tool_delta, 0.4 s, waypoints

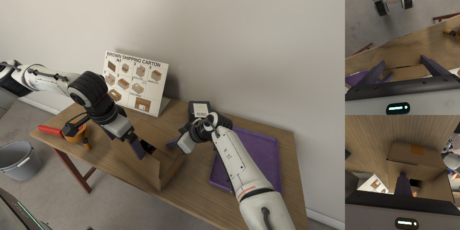R 4 521 399, -50 80 34, -55 1 -84, 0. L -146 452 340, 12 98 16, -81 0 58, 128. Base. Camera 642, 2 67 74, 100 -3 0

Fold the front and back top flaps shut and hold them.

R505498506500501500500 L454500537500502500500 B500500500
